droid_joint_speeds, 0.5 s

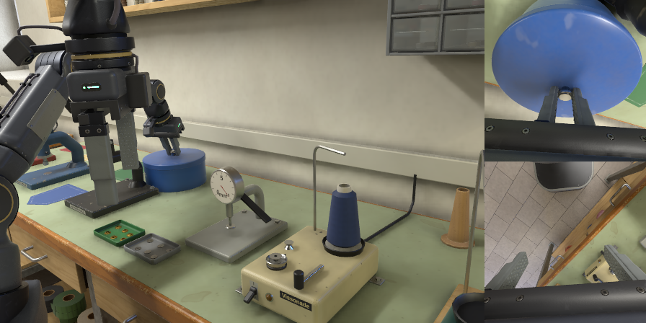R joints -66 23 -33 83 -4 89 35, 370 -13 1161, 0 0 -100, 0 100 0, 110. L joints 60 37 -6 51 -6 49 3, 331 817 965, 17 39 -91, -92 40 0, 20. Torso joints 507. Camera 492 -478 1307, 4 96 -29, 100 -6 -5

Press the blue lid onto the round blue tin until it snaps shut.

[0.00, 0.01, 0.00, -0.01, 0.00, 0.01, 0.00, 0.00, 0.01, 0.04, 0.00, 0.00, 0.01, -0.04, 0.00, 1.00, -0.001]
